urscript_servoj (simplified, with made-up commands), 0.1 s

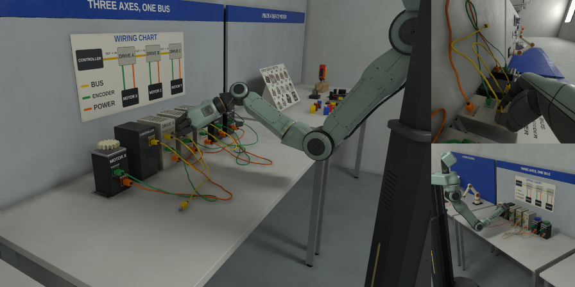R joints -50 27 92 45 -71 -109, 423 627 145, 46 68 -58, -81 58 3, 4, tips 20 39 149, 21 69 150, 8 54 75, -14 52 68. Torso joints 614. Base. Camera -804 575 521, 94 -6 -32, -6 -100 0
servoj([-0.8701, 0.4635, 1.5984, 0.7837, -1.2444, -1.9091])
rq_move(247)
set_thumb([0.020, 0.039, 0.149])
set_index([0.021, 0.069, 0.150])
set_middle([0.008, 0.054, 0.075])
set_ring([-0.014, 0.052, 0.068])
set_torso([0.614])
set_base([0.000, 0.000, 0.0000])

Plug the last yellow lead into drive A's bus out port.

servoj([-0.8701, 0.4679, 1.5904, 0.7885, -1.2407, -1.9086])
rq_move(255)
set_thumb([0.021, 0.047, 0.146])
set_index([0.023, 0.060, 0.148])
set_base([0.000, 0.000, -0.0001])
